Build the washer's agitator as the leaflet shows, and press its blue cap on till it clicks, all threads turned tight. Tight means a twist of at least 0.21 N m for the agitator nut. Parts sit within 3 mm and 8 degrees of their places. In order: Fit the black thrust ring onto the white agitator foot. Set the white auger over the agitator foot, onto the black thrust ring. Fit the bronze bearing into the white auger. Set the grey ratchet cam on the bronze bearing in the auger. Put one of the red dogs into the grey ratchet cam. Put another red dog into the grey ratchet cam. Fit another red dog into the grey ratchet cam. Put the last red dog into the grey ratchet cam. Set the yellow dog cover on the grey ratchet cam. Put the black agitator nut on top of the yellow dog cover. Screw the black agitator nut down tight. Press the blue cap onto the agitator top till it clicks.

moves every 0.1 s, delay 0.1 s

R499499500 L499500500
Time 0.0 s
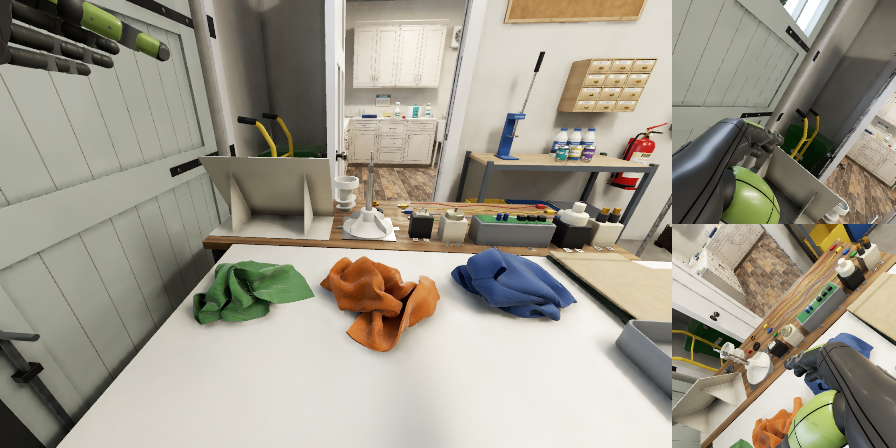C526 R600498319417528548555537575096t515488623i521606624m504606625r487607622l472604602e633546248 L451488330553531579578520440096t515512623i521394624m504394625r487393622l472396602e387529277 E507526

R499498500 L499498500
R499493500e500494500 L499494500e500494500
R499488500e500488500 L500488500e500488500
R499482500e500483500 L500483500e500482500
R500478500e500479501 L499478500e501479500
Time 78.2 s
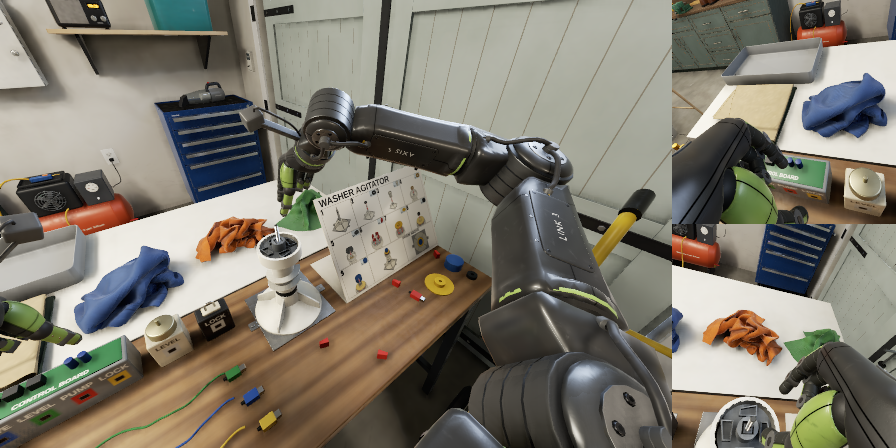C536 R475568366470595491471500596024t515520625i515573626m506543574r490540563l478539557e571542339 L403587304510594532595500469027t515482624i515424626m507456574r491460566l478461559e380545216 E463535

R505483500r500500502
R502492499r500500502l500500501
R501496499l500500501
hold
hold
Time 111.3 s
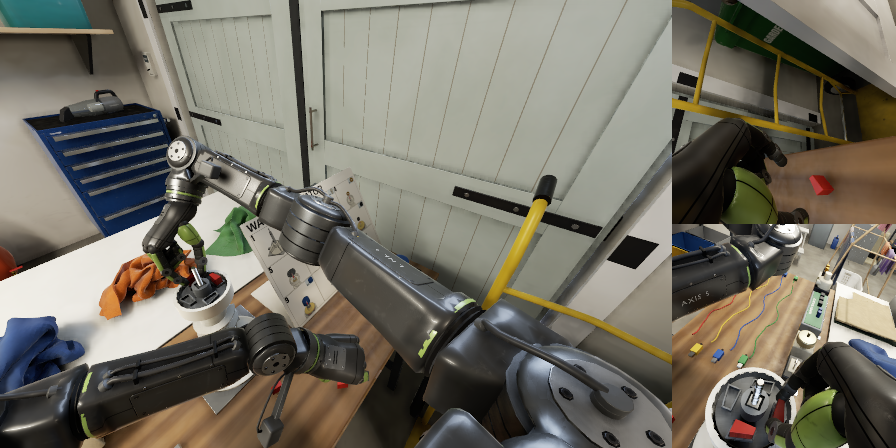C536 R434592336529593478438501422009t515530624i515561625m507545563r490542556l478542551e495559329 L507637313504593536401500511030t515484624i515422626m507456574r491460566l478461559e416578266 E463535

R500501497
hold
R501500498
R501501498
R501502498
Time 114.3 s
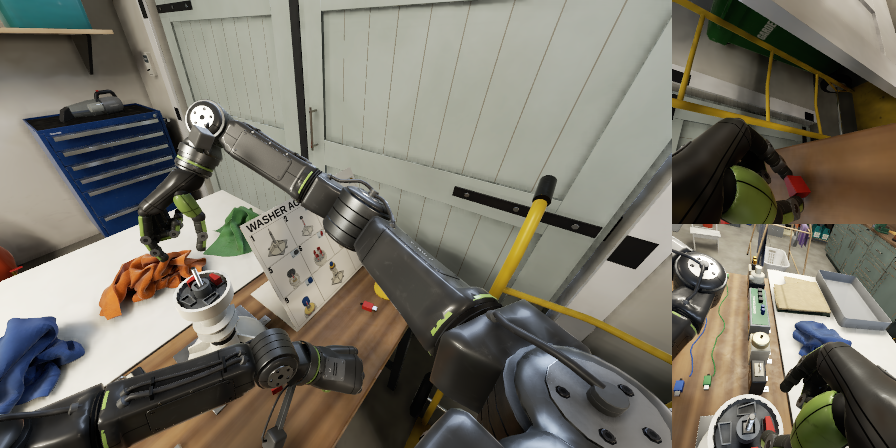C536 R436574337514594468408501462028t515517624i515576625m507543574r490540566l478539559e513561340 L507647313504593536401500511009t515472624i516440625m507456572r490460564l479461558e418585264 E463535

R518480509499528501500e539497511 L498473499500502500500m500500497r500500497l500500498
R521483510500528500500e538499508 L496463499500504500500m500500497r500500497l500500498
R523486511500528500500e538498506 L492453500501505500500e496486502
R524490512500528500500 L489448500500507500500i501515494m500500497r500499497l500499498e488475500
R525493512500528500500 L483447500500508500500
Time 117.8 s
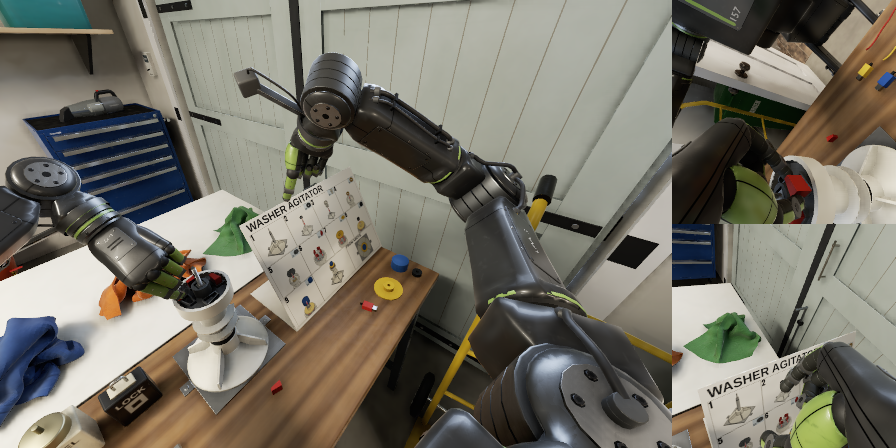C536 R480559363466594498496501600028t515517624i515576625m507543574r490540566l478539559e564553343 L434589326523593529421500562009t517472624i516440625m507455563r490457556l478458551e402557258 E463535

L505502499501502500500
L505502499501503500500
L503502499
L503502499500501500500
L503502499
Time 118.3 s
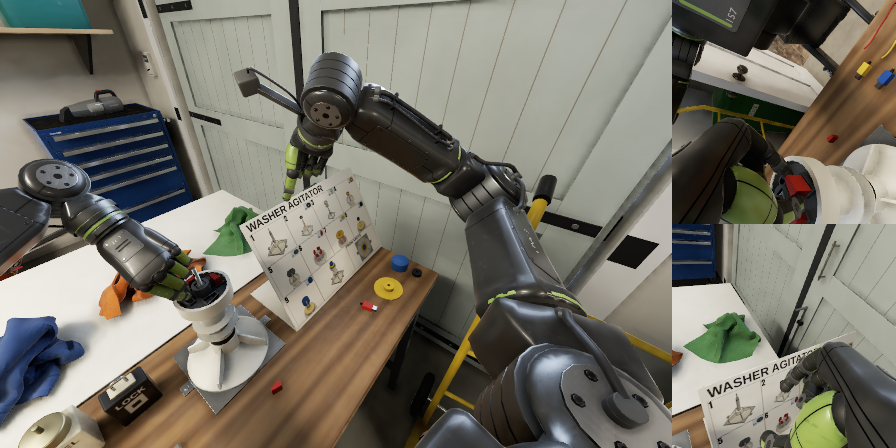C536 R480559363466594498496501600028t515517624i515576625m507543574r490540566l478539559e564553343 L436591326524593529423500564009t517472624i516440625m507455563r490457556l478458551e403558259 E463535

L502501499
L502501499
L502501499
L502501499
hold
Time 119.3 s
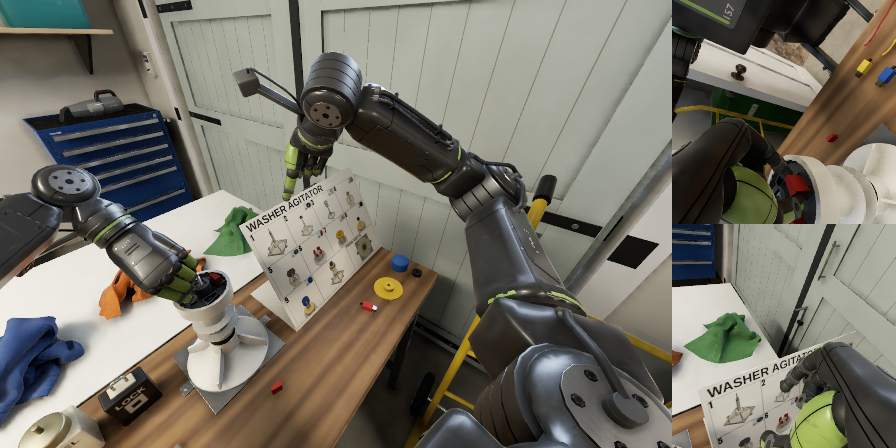C536 R480559363466594498496500600028t515517624i515576625m507543574r490540566l478539559e564553343 L437593327524593529424500565009t517472624i516440625m507455563r490457556l478458551e404559259 E463535

L499502498
hold
L500499498
hold
hold
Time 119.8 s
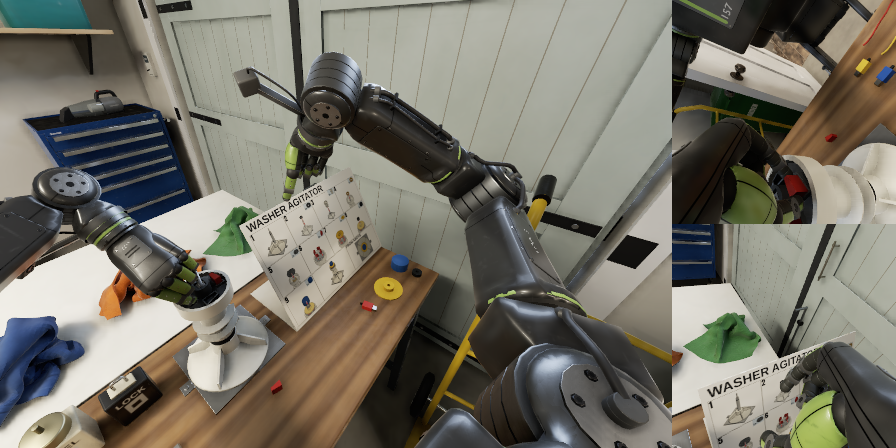C536 R480559363466594498496500600028t515517624i515576625m507543574r490540566l478539559e564553343 L437594327524593529424500565009t515471624i516440625m507455563r490457556l478458551e403560259 E463535

hold
hold
hold
R499500493500497500500t500498500i500502500 L499499499t501490498i501509498
R498501486500493500500 Lt500498500i500502500
R496503475500487500500 Lt500502500i500499500
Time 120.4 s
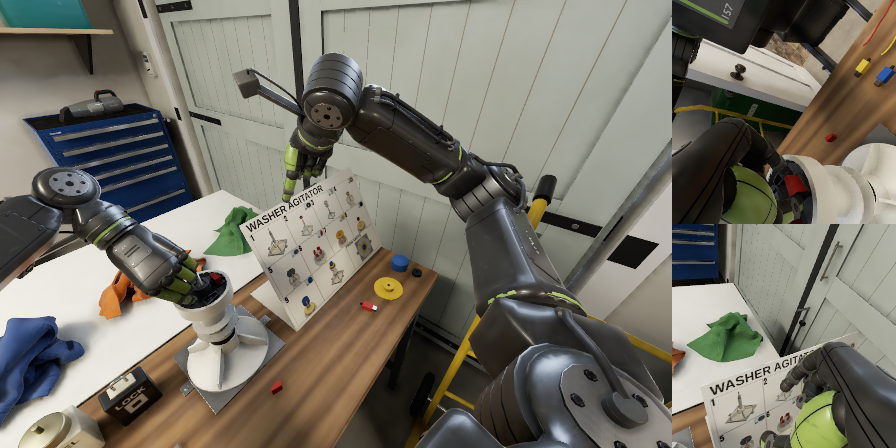C536 R480560362466594497493501600029t515516624i515577625m507543574r490540566l478539559e564553343 L437594327524593529424500565009t515471624i516439626m507455563r490457556l478458551e404560259 E463535

R494505466500481500500 Lt500504500i500497500
R493507457500476500500 Lt500506499i500492499m500500501r500500501l500500501
R492508451500472500500 L500498498t500505500i500491499m500502504r500501502l501502503
R491509449500471500500 L500494497500499500500t500501500i500495500m500503505r500502506l500501503
R491511450500471500500 L499490496500496500500m500501507r500501504l501502505
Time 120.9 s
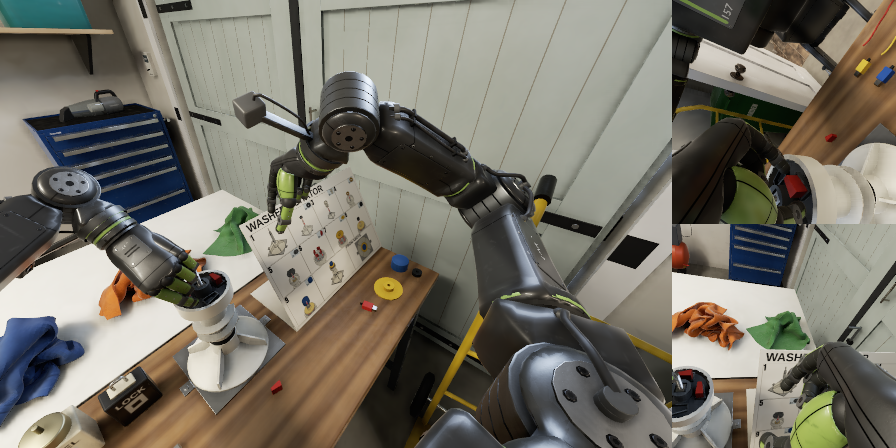C536 R477564341470594484454500589030t515516624i515578625m507543574r490540566l478539559e567556342 L437593327524593529424500565019t515478624i516430625m507456566r490458558l478459553e404560259 E463535

R492516452500470500500 L497485494499491501500m499500506l500501503
R492522456499470500500 L495481492497485501500m499499505r500500502l500500503
R493531464499471500500 L494480490496479502500l500500502
R494539472499471500500e506520496 L493482488495475502500r500500502
R495546481500471500500 L492484488495473502500i499500500r500500502l501500501
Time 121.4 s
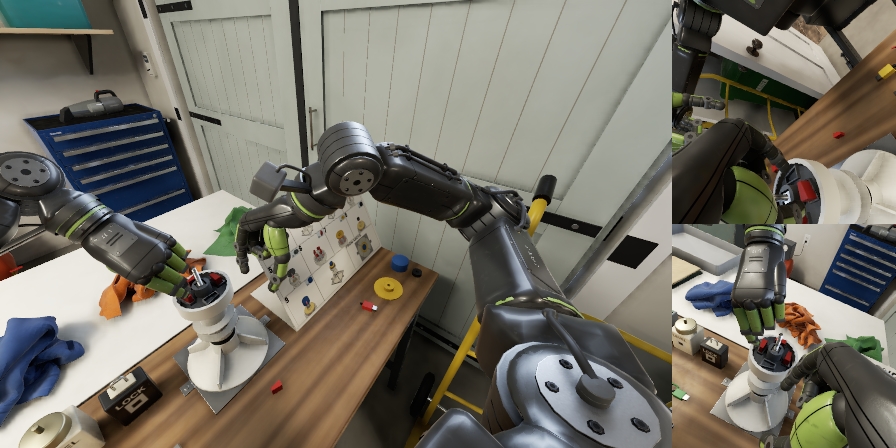C536 R474574320481594472418501557030t515516624i515578625m507543574r490540566l478539559e568563342 L435586324516594529412500547018t515477624i516430626m506457573r490459563l478460558e398557254 E463535

R496549486500471501500 L490487488495472501500m500500501r500500502l501500501e481492475
R497551490500471501500 L488490487494471500500r500500502e482490474
R498551493500471500500 L487492487494471500500l500501501
R498552495500470500500 L486495488494472499500
R498552496500470500500 L484497488494472499500
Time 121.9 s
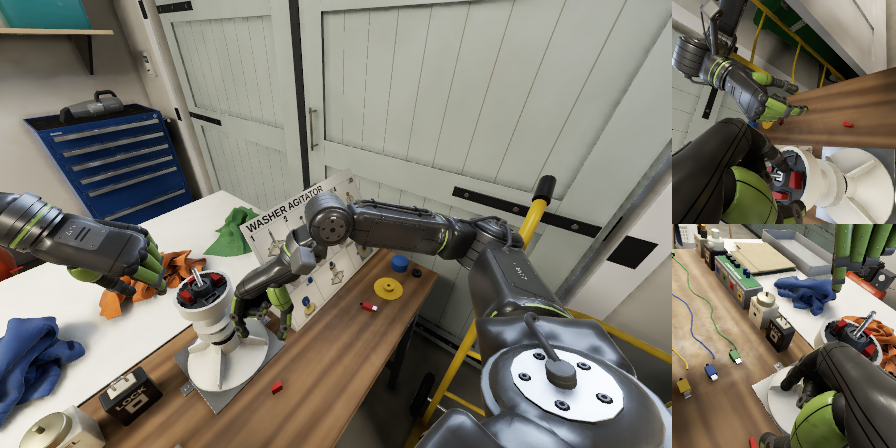C536 R472603313500593464400501501030t515516624i515578625m507543574r490540566l478539559e570576339 L428580318498598522400500491018t515477624i515430626m506457574r490459566l479461559e388553240 E463535

R498552496501471500500 L483498488494471498500
R498551496501472500500 L484499488495471498500
R499546496501476501500 L484500489495472497500e491494475
R499539497501481501500 L483500489495472496500e492494475
R500528498501487500500 L483500489495472496500e493495476
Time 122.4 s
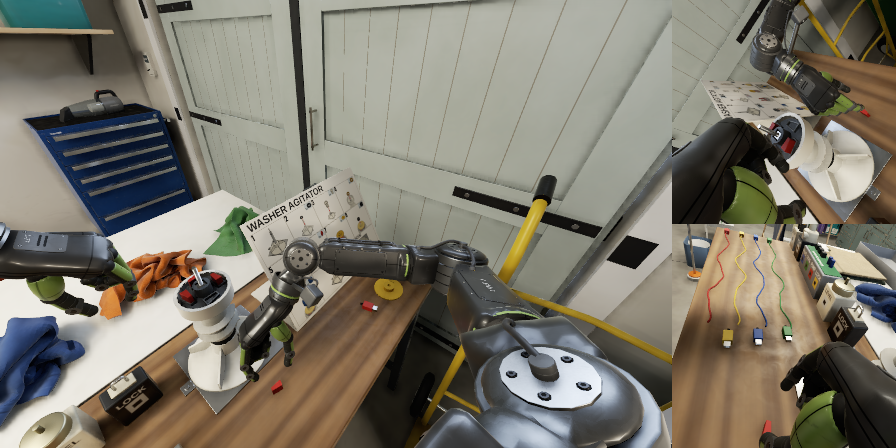C536 R472628311515593468410500457030t515516624i515578625m507543574r490540566l478539559e560590338 L420580312493599510415500447018t515477624i515430626m506457574r490459566l478461560e382550227 E463535

R500517498501493500500 L483501489496472496500e494496477
R501507499 L483501489496471495500e495495477
L483501489497471495500
L483500489498472495500
R500499499500500500500 L483501489498472494500
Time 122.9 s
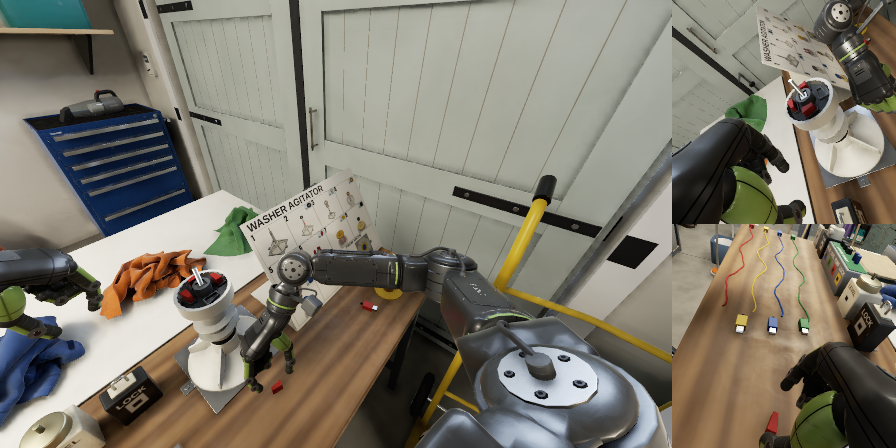C536 R472637311519594470416500446030t515516624i515578625m507543574r490540566l478539559e557593337 L410581306500600500459500409018t515477624i515430626m506457574r490459566l478461560e379548214 E463535

L483501489498471494500
L483501488499471494500
R501499500 L483501488500472494500
L483501488500472494500e500496482
L484502488501471494500
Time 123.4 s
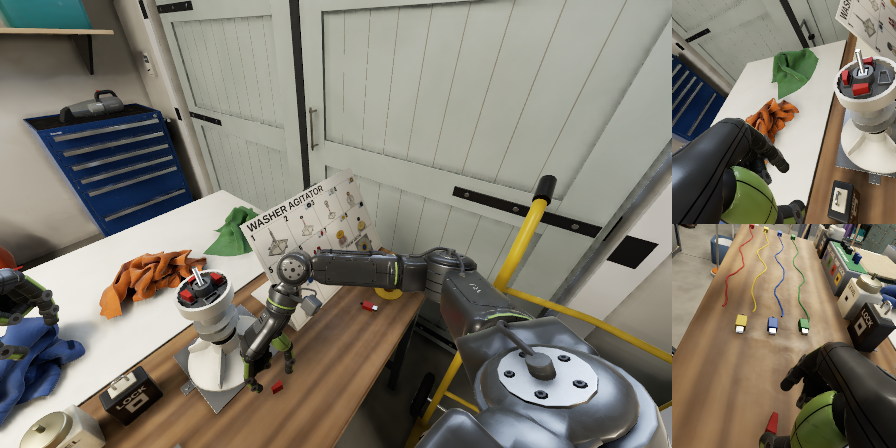C536 R472637311519594470416500446030t515516624i515578625m507543574r490540566l478539559e557593337 L400583300511599501510500401018t515477624i515430626m506457574r490459566l478461560e378547203 E463535

L484502488502471495500
L484502488502472495500
L484502488502472495500
L484503488503471495500
L484503488504471495500
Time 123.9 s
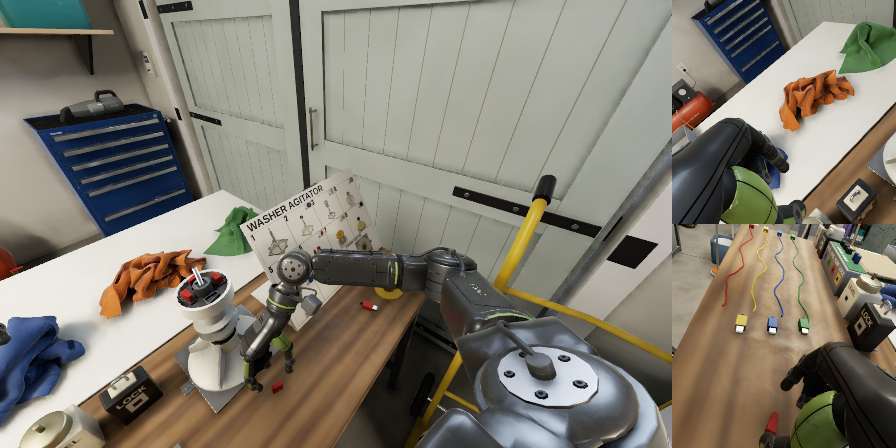C536 R472637311519594470416500446030t515516624i515578625m507543574r490540566l478539559e557593337 L392584295517598511555500416018t515477624i515430626m506457574r490459566l478461560e378547195 E463535

L485503487504472496500
L485503488504472497500e500499493
L487503489504475497500
L489502491504479498500
L493502493503485499500
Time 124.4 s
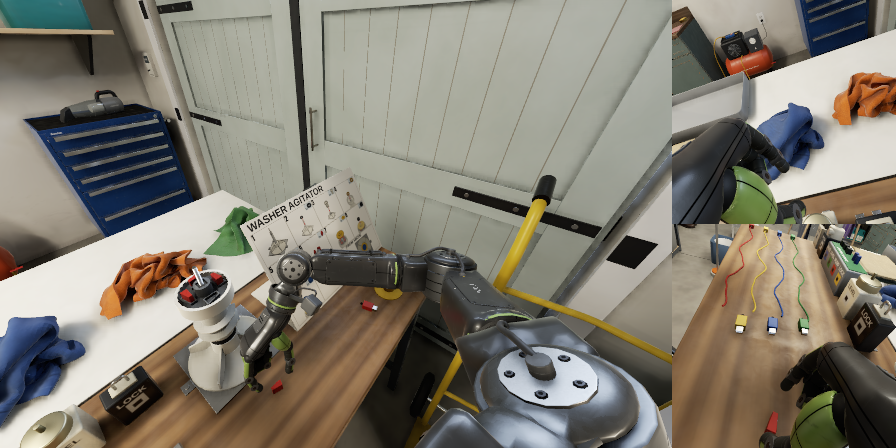C536 R472637311519594470416500446030t515516624i515578625m507543574r490540566l478539559e556593337 L384586290514595527589500454018t515477624i515430626m506457574r490459566l478461560e379548191 E463535

L496501496502490499500
L498500498
L500499499500498500500
hold
hold
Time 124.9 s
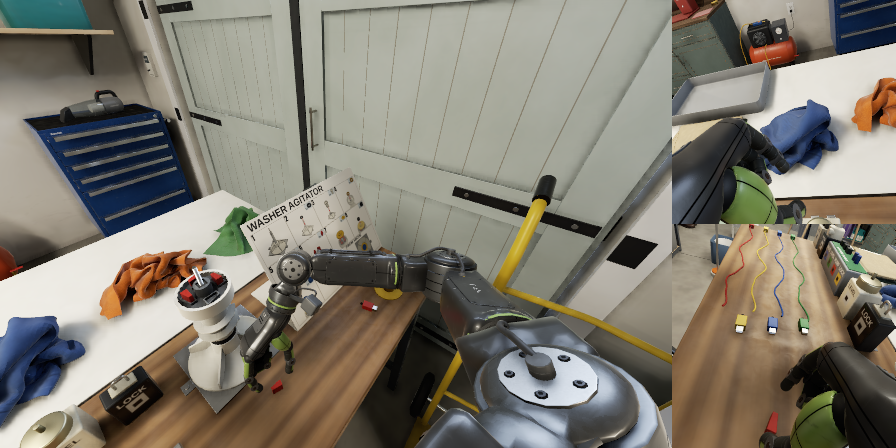C536 R472637311519594470416500446030t515516624i515578625m507543574r490540566l478539559e557593337 L381587288510594532595500469018t515477624i515430626m506457574r490459566l478461560e379549191 E463535

hold
hold
R501499500 L502499500
R502499501 L503499500
hold
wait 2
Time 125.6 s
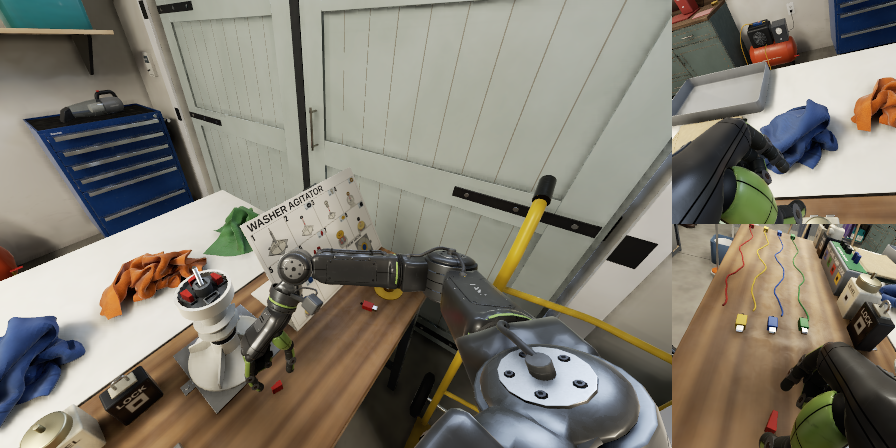C536 R472637312519594470416500446030t515516624i515578625m507543574r490540566l478539559e557593337 L381587288510594532595500469018t515477624i515430626m506457574r490459566l478461560e378549191 E463535

R500505499t500505500i500495500
R500511499
R501517499500501500500t500505500i500495500
R501520500t500504500i500495500
R501518499t500504500
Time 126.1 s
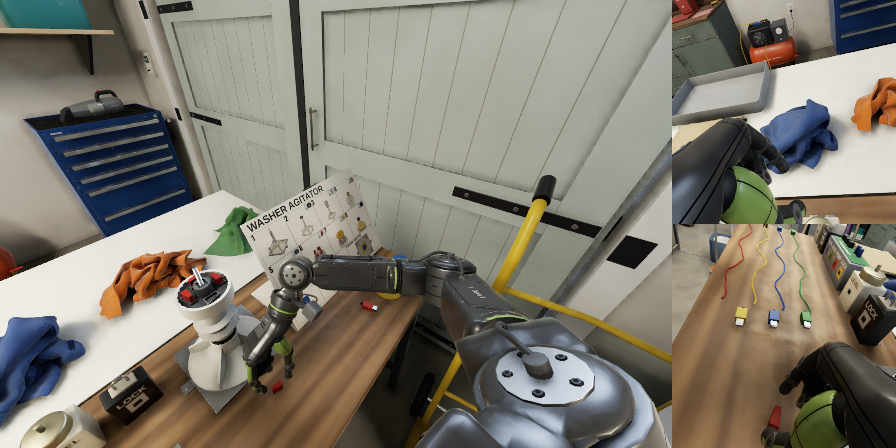C536 R472642312519593470416500447023t515521624i515572625m507543574r490540566l478539559e557595336 L381587288510594532595500469018t515477624i515430626m506457574r490459566l478461560e378549191 E463535

R501512499i500495500
Rt500504500i500495500
Rt500504500i500495500
Rt500504500i500495500
R501499500t500504500i500495500
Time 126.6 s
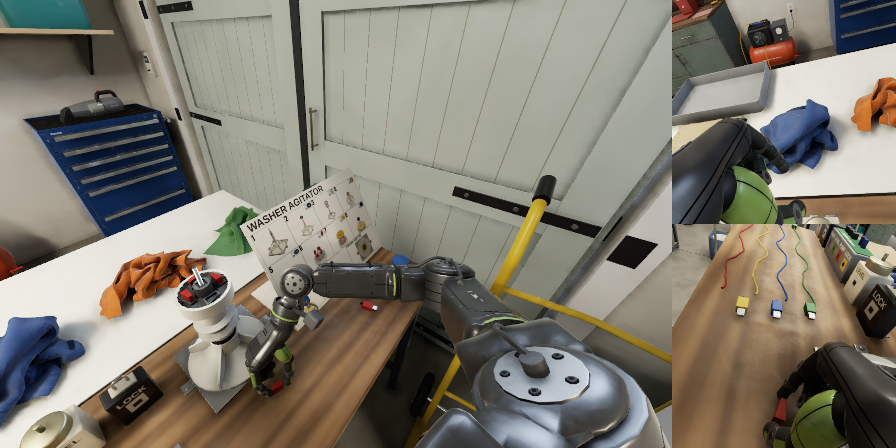C536 R472647311519593470415500447013t515526624i516565625m507543574r490540566l478539559e557597335 L381587288510594532595500469018t515477624i515430626m506457574r490459566l478461560e378549191 E463535

Rt500504500i500495500
Rt500501500i500498500
Rt500506499i501494498m500500499r500500499l501500499
R501499500t501511497i502489496m500500497r500500497l501500497
R500494500500501501500t501514496i502486495
R500488500500503501500t501514496i502487496m500500497r500500497l501500497
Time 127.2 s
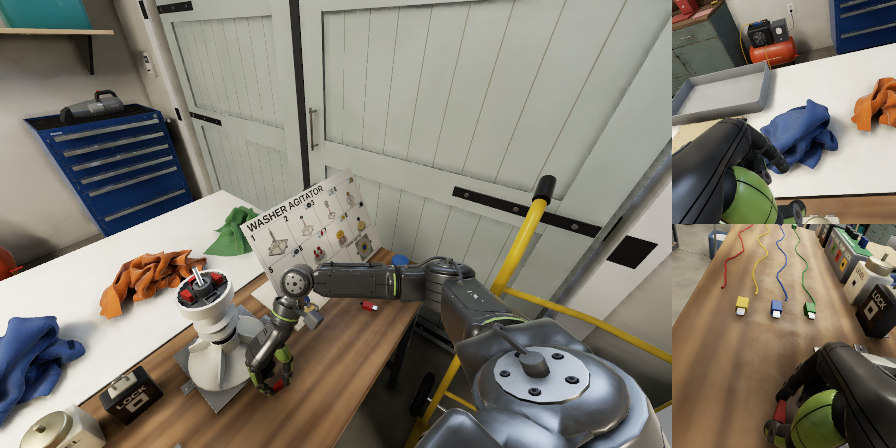C536 R472647312519594470415500447010t515528625i516561625m507544574r490540565l479539559e557597335 L381587288510594532595500469018t515477624i515430626m506457574r490459566l478461560e378549191 E463535

R501480499500508500500t501515496i502486496m500500497r500500497e509489504
R502475500500513500500m500500497l501501498
R502471500500519500500i502486495m500500497r500500497l500500498
R501470501500524500500
R500470501500527500500m500500497r500501497l500500498
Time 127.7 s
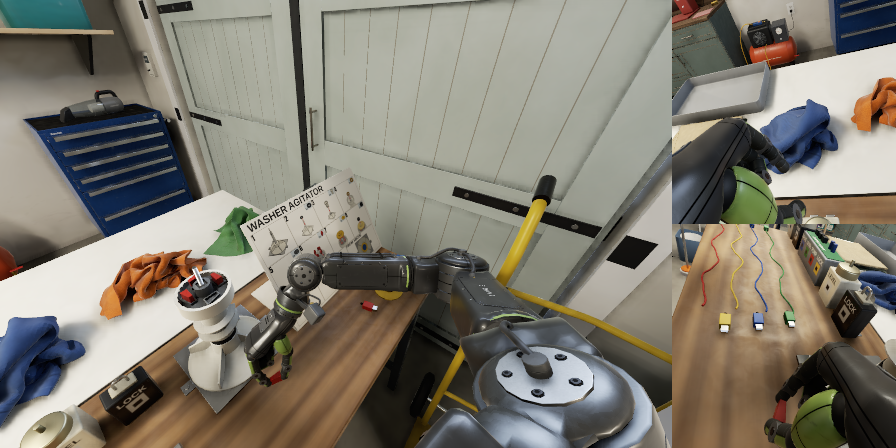C536 R472637312513594467407500464009t515529624i515561626m507544568r490540560l479540554e563592336 L381587288510594532595500469018t515477624i515430626m506457574r490459566l478461560e378549191 E463535

R500471501500528500500
R500472500500528500500m500500497r500501498l500501498
R499472500500528500500
R499472500499528500500
R499472501499528500500m500501498r500501499l500501499
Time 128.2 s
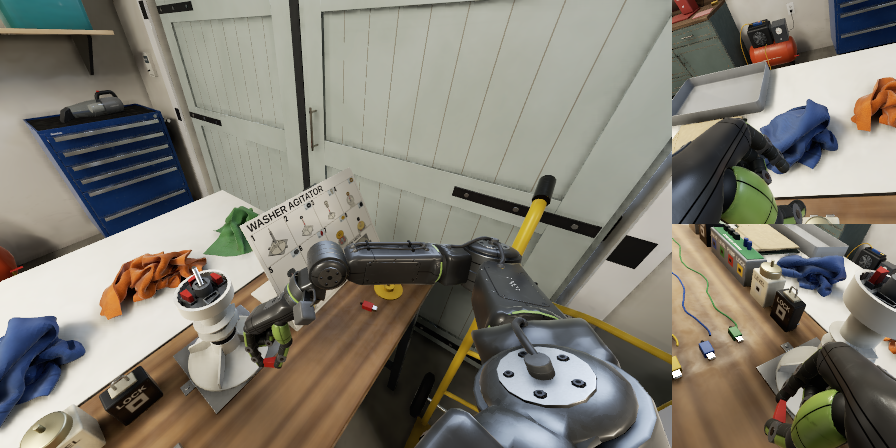C536 R471623312497594466400500508009t515529624i515560625m507544565r490541557l479540552e572585336 L381587288510594532595500469018t515477624i515430626m506457574r490459566l478461560e378549191 E463535

R499472501500529500500
R498473500500529500500
R497473500499528500500
R496473501499528500500
R495472502500529500500
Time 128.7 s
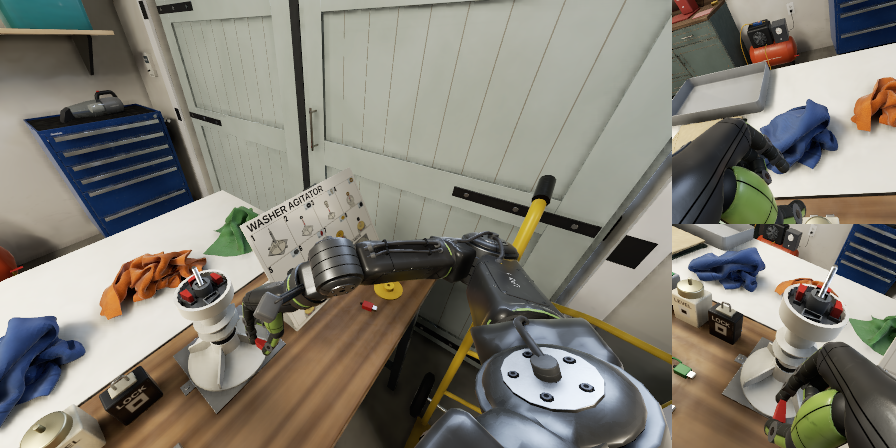C536 R469607314479594473421500561009t515529624i515560625m507545562r490542556l478541551e569583338 L381587288510594532595500469018t515477624i515430626m506457574r490459566l478461560e378549191 E463535

R493473502500529500500e453492513
R491475503500528500500e449485512
R489477504500528499500e448476511
R487479505500528499500e448467507
R485480506500528499500e454458505
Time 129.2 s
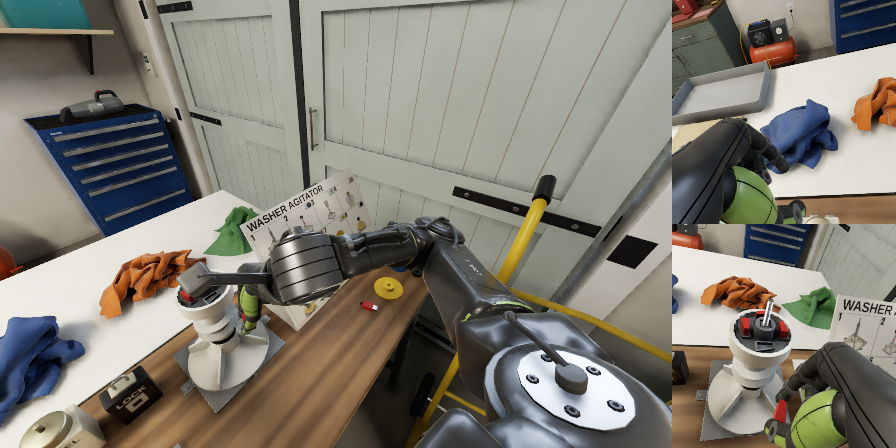C536 R465594316468594487463500593009t515529624i515560625m507545562r490542556l478541551e545577344 L381587288510594532595500469018t515477624i515430626m506457574r490459566l478461560e378549191 E463535

R483481507500528500500e460445501
R483482508500528500500e465436495
R483484509500529500500e469438490
R482486510500529500500e469448485
R482492510500528500500e470461483
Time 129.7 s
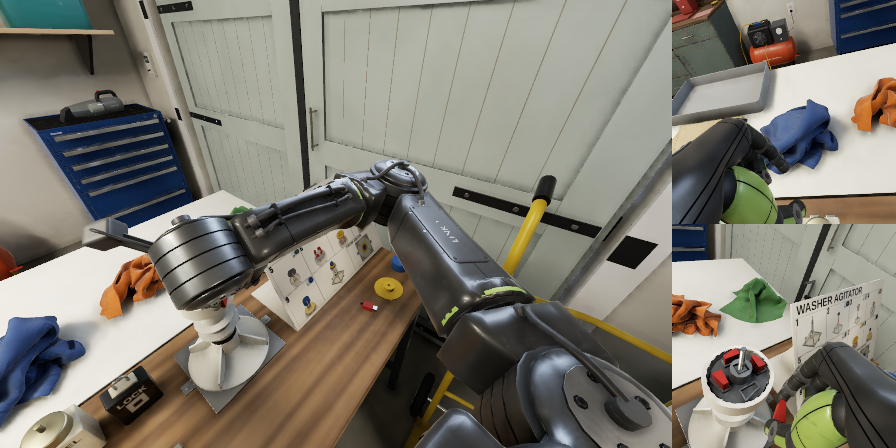C536 R455585321467594505514499599009t515529624i515560625m507545562r490542556l478541551e524548343 L381587288510594532595500469018t515477624i515430626m506457574r490459566l478461560e379549191 E463535

R483499510500527501500e470473482
R485508509500523501500e473487485
R488512508500518501500e477496488
R492512505500512500500e484500492
R496509503500507500500e490499494
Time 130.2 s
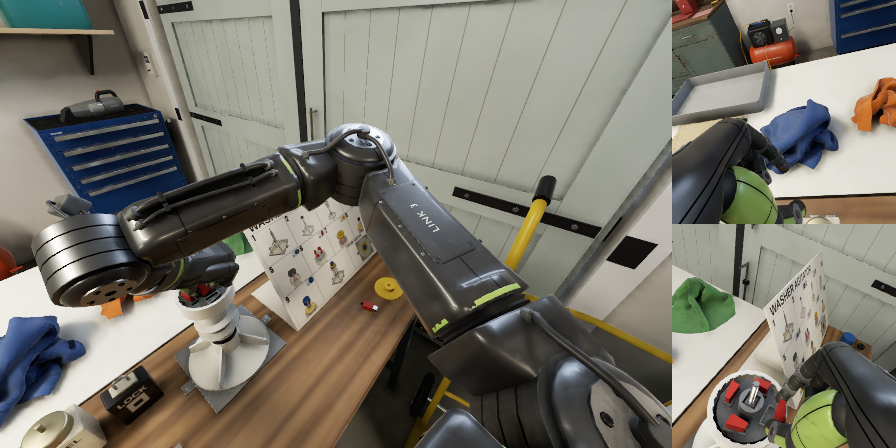C536 R446586327472594520556499583009t515529624i515560625m507545562r490542556l478541551e510536335 L381587288510594532595500469018t515477624i515430626m506457574r490459566l478461560e379549191 E463535

R500505501500503500500
hold
hold
R501499500
hold
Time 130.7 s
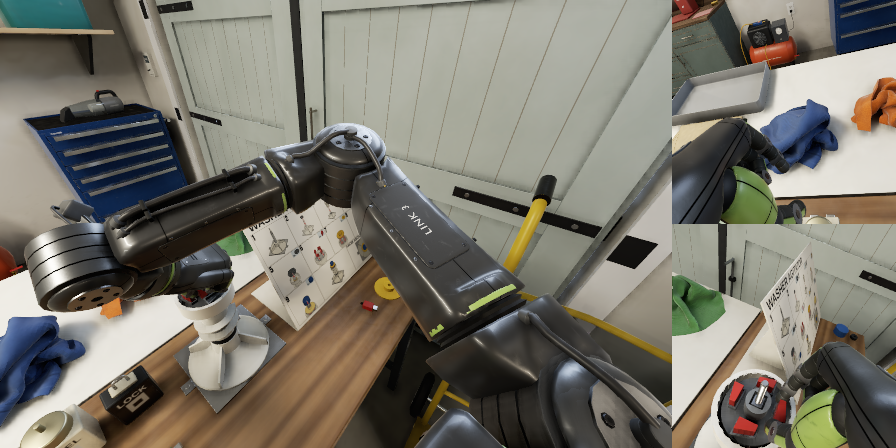C536 R445589328474594522561499579009t515529624i515560625m507545562r490542556l478541551e507536334 L381587288510594532595500469018t515477624i515430626m506457574r490459566l478461560e379548191 E463535

R502501501500501501500
R504503502e501498500
R504504502501502502500e502494499
R504503501501502502500e501493498
R503503500501502501500e500495498
